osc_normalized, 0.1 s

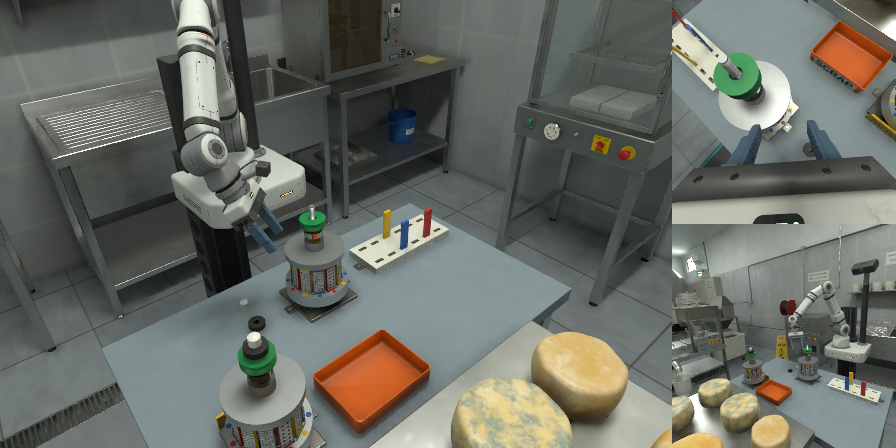R 532 -156 209, 35 37 -86, 71 -70 -1, 60. Base. Camera 1273 -574 777, -66 52 -54, 64 77 -4

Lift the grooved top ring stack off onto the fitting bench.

[-0.004, 0.079, 0.007, 0.087, -0.061, 0.161, -0.09, 0.000, 0.000, 0.000]
